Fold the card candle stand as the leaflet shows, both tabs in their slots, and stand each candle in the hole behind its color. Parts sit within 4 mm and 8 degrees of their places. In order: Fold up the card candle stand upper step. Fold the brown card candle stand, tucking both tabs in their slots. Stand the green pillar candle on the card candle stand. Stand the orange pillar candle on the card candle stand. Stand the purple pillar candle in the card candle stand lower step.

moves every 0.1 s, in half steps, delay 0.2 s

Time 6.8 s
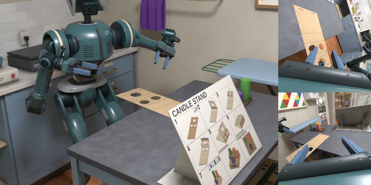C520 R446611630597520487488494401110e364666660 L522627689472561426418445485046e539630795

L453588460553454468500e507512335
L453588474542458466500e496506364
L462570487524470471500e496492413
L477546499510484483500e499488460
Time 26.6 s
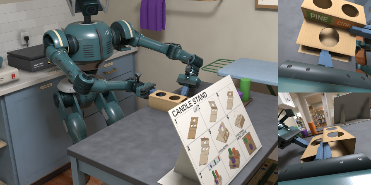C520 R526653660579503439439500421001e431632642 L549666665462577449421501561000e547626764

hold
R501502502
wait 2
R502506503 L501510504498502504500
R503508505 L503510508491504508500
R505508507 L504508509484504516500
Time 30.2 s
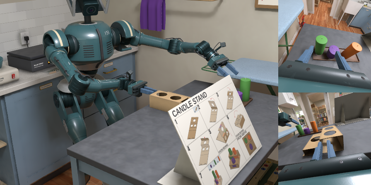C520 R514651663583506444444500417015e424629636 L616636671564553444434500425072e550620769

R456452450505480507500e404428452
R476474473502488503500
R493492490
hold
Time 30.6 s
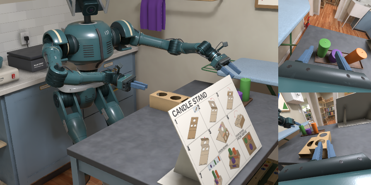C520 R504639651590513460459500409015e403613621 L618636671567553448438500421072e550620767

hold
hold
L512510492
L523520484
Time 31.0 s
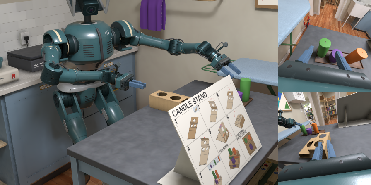C520 R503638649591514461461500408015e400612620 L618636671567553448439500421072e550620767

L533526477
L537528472
L536528471
L534528472
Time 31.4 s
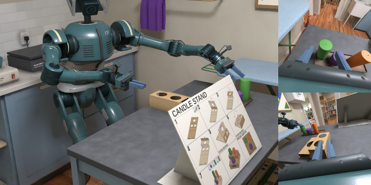C520 R503638649591514461461500408015e400612620 L623641668567553448439500421072e549621762

L529522478
L522516482
L510508490500500500500
hold
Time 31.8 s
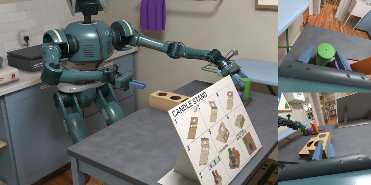C520 R503639649591514461461500408015e400612620 L630646663567553448438500421072e548621752

hold
L501500502500500500466
hold
hold
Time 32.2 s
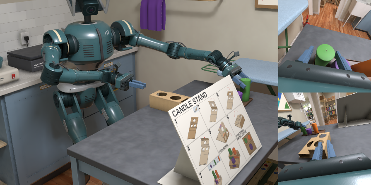C520 R503638650591514461461500408015e400612620 L631646662567553448439500421072e548620749

hold
hold
hold
hold
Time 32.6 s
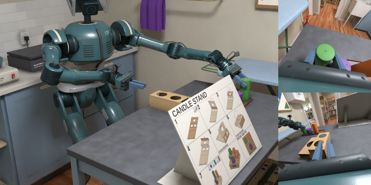C520 R503638649591514461461500408015e400612620 L631647662567553448438500421049e548620749

hold
L500472500
L498444501
L494412499
L483404497500502500500
L454420486500508500500
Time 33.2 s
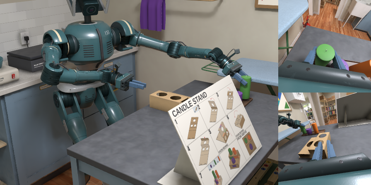C520 R503639649591514461461500408015e400612620 L631641662567553448439500421049e548619749

L423448476500514500500
L393474464500518500500
L375486460500520500500
L367492458500520500500
